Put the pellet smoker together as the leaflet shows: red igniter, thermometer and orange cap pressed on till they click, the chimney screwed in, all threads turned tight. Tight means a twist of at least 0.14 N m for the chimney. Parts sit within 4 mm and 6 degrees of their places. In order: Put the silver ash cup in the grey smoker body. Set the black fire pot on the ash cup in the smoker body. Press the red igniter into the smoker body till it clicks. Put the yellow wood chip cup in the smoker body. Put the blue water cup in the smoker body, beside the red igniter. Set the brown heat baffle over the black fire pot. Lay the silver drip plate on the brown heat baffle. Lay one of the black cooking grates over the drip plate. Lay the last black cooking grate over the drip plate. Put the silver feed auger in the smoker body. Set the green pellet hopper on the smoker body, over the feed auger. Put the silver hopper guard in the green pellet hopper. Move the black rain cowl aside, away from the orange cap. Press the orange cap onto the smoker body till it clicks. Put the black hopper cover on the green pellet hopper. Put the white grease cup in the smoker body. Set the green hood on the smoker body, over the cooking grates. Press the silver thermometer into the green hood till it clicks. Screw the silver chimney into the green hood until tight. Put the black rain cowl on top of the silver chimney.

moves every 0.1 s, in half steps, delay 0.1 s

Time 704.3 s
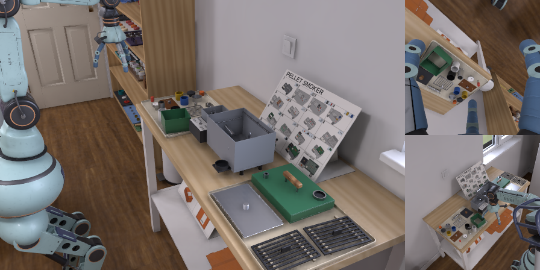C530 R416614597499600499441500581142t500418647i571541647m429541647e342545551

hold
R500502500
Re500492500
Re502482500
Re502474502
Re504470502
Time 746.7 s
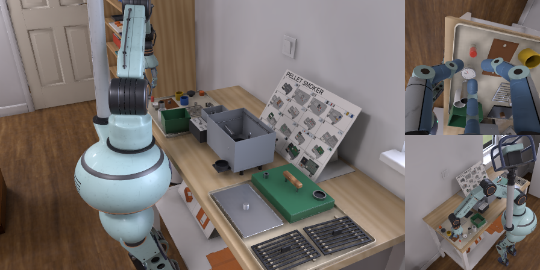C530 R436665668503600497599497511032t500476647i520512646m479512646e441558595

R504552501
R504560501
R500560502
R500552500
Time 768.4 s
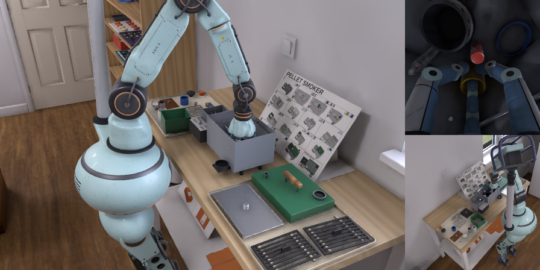C530 R535677528499600500560500420015t500485646i513507646m485509646e493538527

hold
hold
R500476500i501500500
R500448500
R500420500
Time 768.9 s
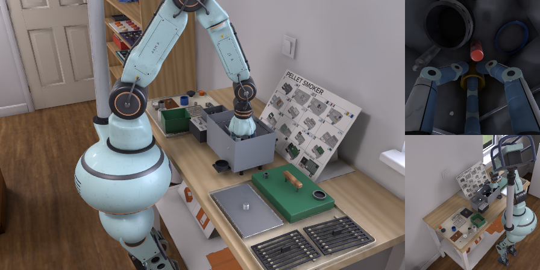C530 R535672528500600500560500420016t500484646i514508646m486508646e489535527

R498402500500498500500
R495390509500490500500
R490392524500482500500t500498500i501501500m499501500
R473418559500476502500
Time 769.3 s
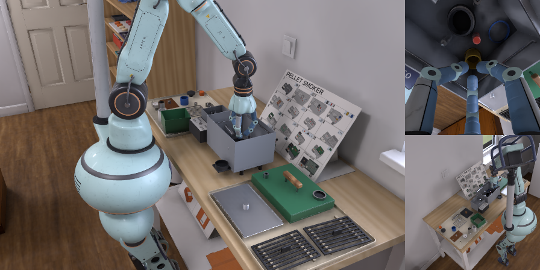C530 R534649531501600500566500425016t500484646i514508646m486508646e470527526

R460454592500474502500
R453486609500470502500
R450508616500468502500
R452520613500466502500
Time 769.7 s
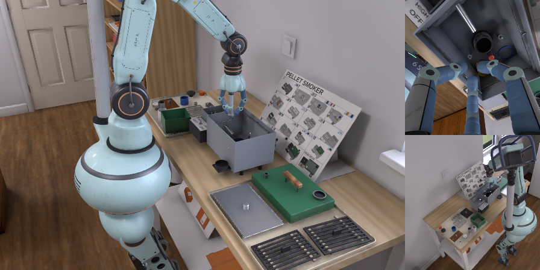C530 R526644549500600499579499438019t500482646i515509646m485509646e462525528

R450522616502464502500
R448524616502464502500
R450524616502462502500
R450524616504460501500
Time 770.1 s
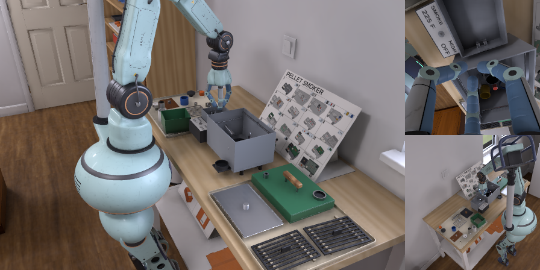C530 R515648573500600499592499461019t500482646i515509646m485509646e463526535

R448524616504460501500
R448524616502460502500
R448524618502460500500
R450524616502462500500
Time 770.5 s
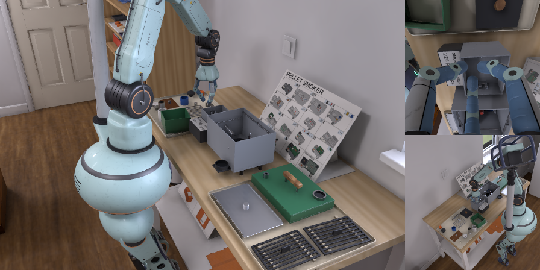C530 R504653598500600499599500489019t500482646i515509646m485509646e466529546

R448524616502460502500
R450524614502462502500
R450524616502462502500
R448524618502462502500
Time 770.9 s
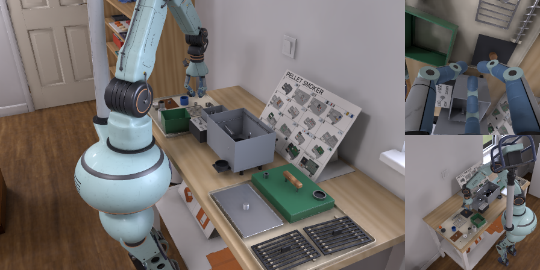C530 R494658623500600499598500518019t500482646i515509646m485509647e467535562

R450524614502466502500
R448524616502466500500
R448524616502468500500
R449524612502472500500
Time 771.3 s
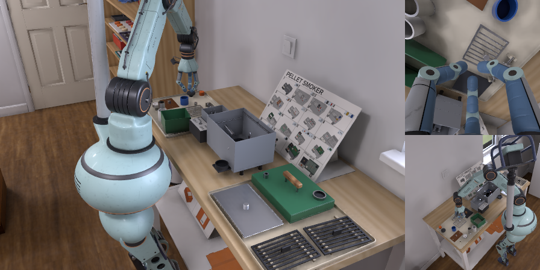C530 R483662647500600499591500542019t500482646i515509646m485509647e465546579

R451524609502474502500
R458520592502478502500
R469516570502484500500
R482510539
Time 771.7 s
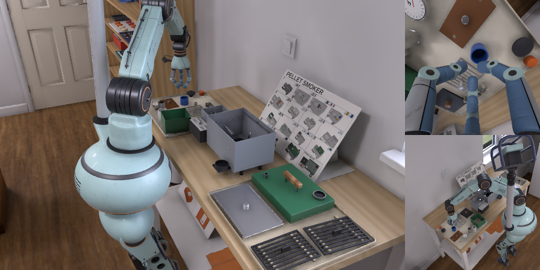C530 R473666669500600499582501558019t500482646i515509646m485509646e461559593

hold
hold
hold
hold
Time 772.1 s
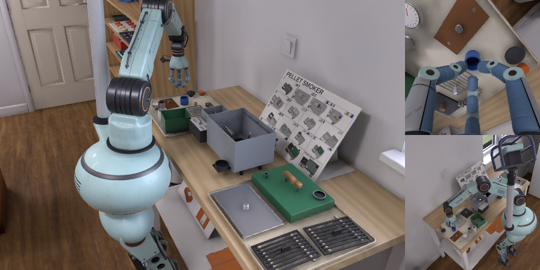C530 R472667672500600500581500559019t500482646i515509646m485509647e459563596

hold
R502500500
hold
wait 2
R500518502
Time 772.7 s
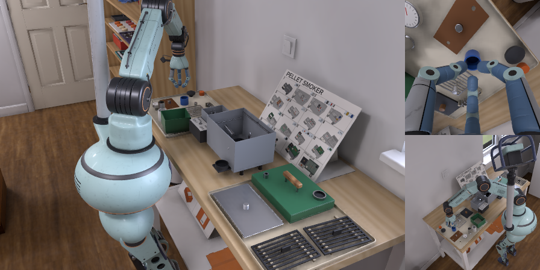C530 R472667672500600500581500559019t500482646i515509646m485509647e459563596

R498538502
R498554502502500500500
R498562502
R500562500
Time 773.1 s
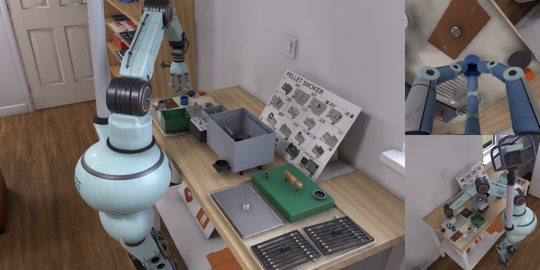C530 R472676672500600501581499559019t500482646i515509646m485509646e460566598

R500554500
R500532500
hold
hold
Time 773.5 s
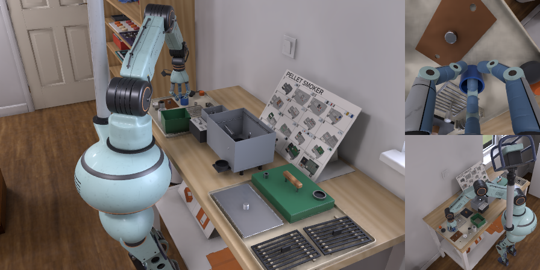C530 R472685672500600501581499559019t500482646i515509646m485509646e460572602

hold
Rt500505500i496498500m504498500
hold
Ri496498500m504497500
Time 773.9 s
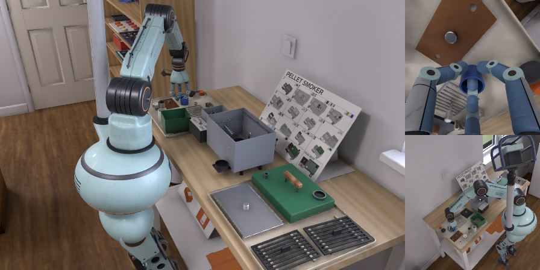C530 R472685672500600501581499559013t500486647i513507647m487508647e460572602

Rt500505500i496497500m504497500
Rt500505500i496497500m504497500
Ri496497500m504498500
Rt500505500i495498500
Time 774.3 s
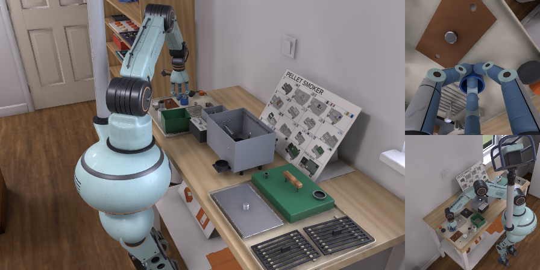C530 R472685672500600501581499559004t500491647i509505647m491505647e460572602

Rt500501500i495498500m500500499
Rt500503498i496498497m505497497
Rt500507495i490495493m512493493
R500500500t500509495i489494492m514492492
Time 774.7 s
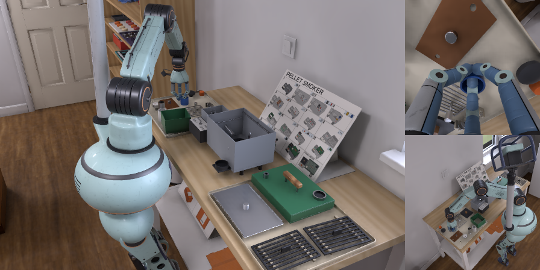C530 R472685672500600501581499559002t500492647i507504647m491505647e460572602

R500490500
R500476500m512493493
R503454493
R508434485500498500500
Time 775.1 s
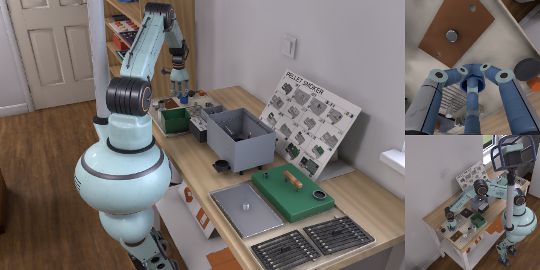C530 R472682672500600501581499559000t500493646i506503646m492505646e460570601

R522424460
R536424433498498500500m513492492
R545438416498496500500i489495493
R551454404t500510495i487494492m514491491
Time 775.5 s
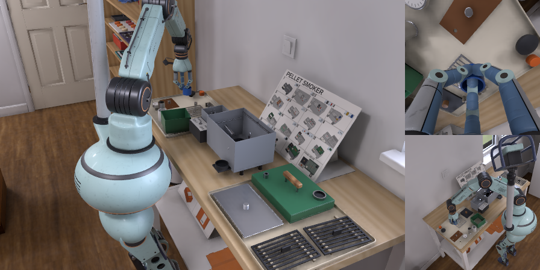C530 R478666662500600501580499560000t500493646i506503646m492505646e462557591

R556466398498498500500t500511494i486493491m516491490
R558472395498496500500i485493490m516490489
R556474396
R556474396498498500500t500510494i487496492
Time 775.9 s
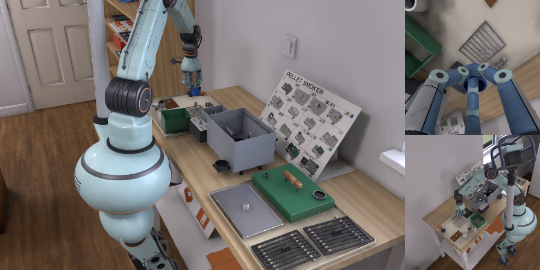C530 R491658637500600501578499563000t500494645i505500644m493506646e467541572

R556474396498496500500
R556474398498496498500
R556474396498496498500
R556474396498496500500i487496492
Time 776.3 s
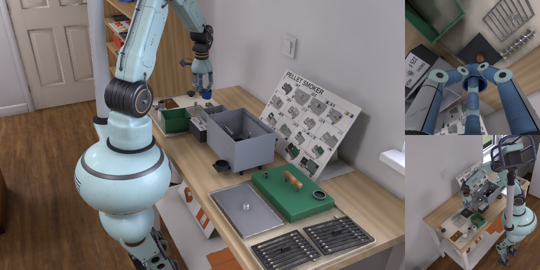C530 R501653617500600502576499565000t500494645i505499644m493506646e468535560

R558474393498496500500
R558474395498496498500
R556474396496496499500m515488490
R556474396496496499500
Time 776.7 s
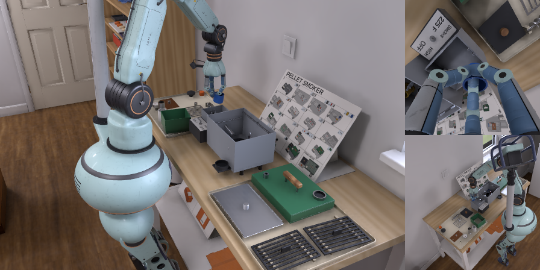C530 R514647594500600502574499567000t500494645i505499644m493506646e467530546

R556476398498496498500
R556476398498496500500
R558474395498496500500
R558474395498496498500
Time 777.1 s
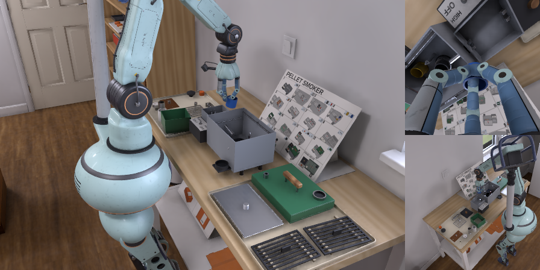C530 R527641569499600502572500570000t500494645i505498644m493505647e466527534

R556474398498496498500
R558478393
R558492397496498499500
R557514400496496499500
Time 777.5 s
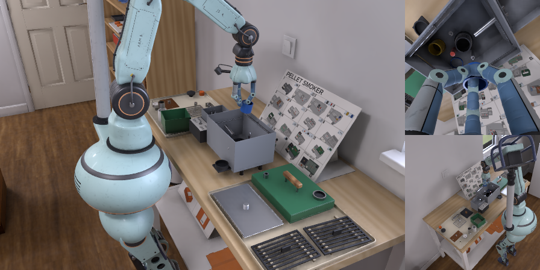C530 R539637546499600501570500571000t500494645i505498644m493505647e468527529

R546552424m514488489
R529588453498498500500
R515604479498496500500
R505602495
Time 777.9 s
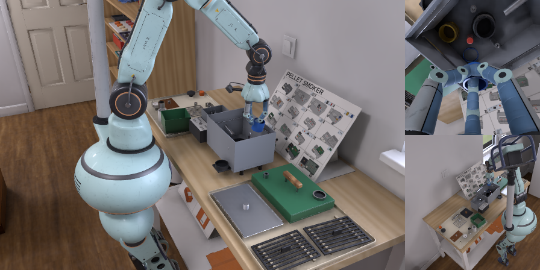C530 R546653534498600501568500573000t500494645i505498644m493505647e482532528

R500584502
R500562502
R500532500
R498510500500500498500
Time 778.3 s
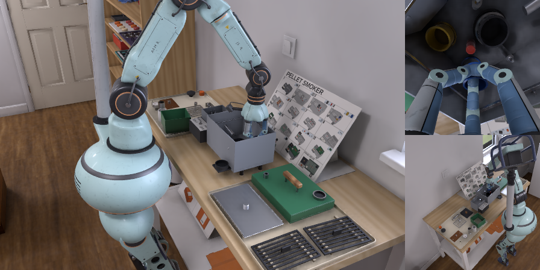C530 R546666535499600500568501573000t500494645i505498644m493505647e490536529

Rt500509495i489498494m511489491
hold
R502502498500498500500t500507496i492499496m509491493
R509516490500492500500
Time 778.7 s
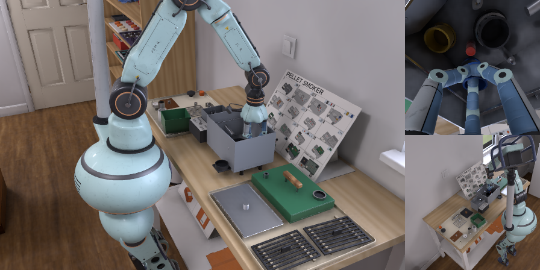C530 R546667534499600500567500574000t500493646i505499644m493505647e491537529

R512530484500488500500
R510534486500490500500
R505528493500494500500
R502522498
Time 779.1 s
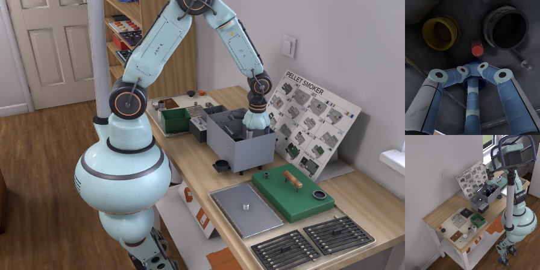C530 R548673532499600500562500578000t500493645i505499644m493505647e496540528

R500516500
R502510500
R504508499
R504506499
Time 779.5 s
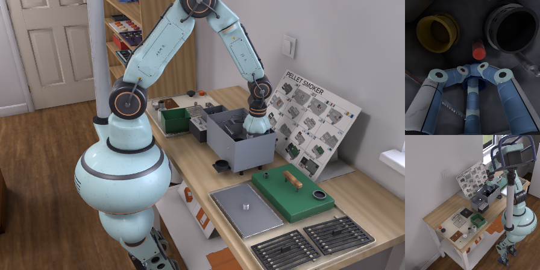C530 R548676532499600500562500579000t500493645i505499644m493505647e498542528

R502504502i491499495m510490493
R502504500i491499496m509490493
R498504500
R496506501
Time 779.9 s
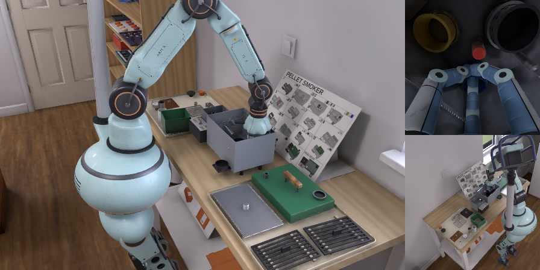C530 R548677532499600500562500579000t500493645i505499644m492505646e499542528

R496504501m509491494
hold
hold
hold
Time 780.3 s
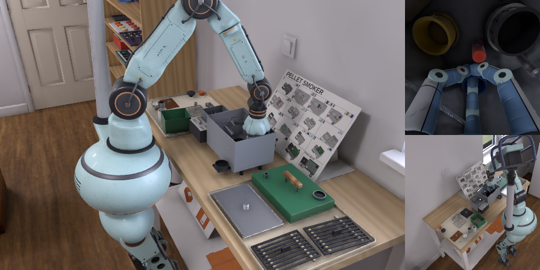C530 R548677532499600500562500579000t500493646i505499644m492505647e499542529

R500502500t500504498i495500498m505495497
Rt500499500i500499500m501500500
Rt500498500i502501500m498501500
Rt500496500i504503500m496502500
Rt500495500i506505500m494503499
